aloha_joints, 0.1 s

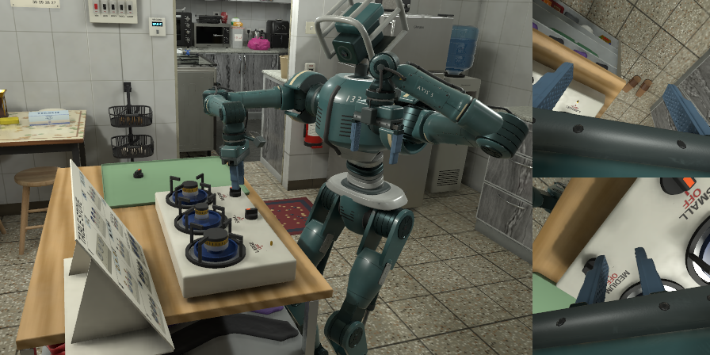R joints 85 30 -82 101 -88 93 -54, 436 -76 129, -6 8 -100, 82 57 0, 34. L joints 115 72 -76 128 121 -114 63, 289 284 297, 0 0 -100, 1 100 0, 110. Torso joints 410. Base. Camera 1191 970 632, -60 -72 -35, -78 62 4
[2.002, 1.258, -1.331, 2.231, 2.106, -1.982, 1.095, 1.00, 1.491, 0.526, -1.437, 1.759, -1.542, 1.617, -0.944, 0.31, 0.410, 0.000, 0.000, 0.000]

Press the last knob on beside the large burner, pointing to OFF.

[2.002, 1.258, -1.331, 2.231, 2.106, -1.982, 1.096, 1.00, 1.455, 0.736, -1.403, 1.889, -1.527, 1.574, -0.722, 0.32, 0.410, 0.000, 0.000, 0.000]
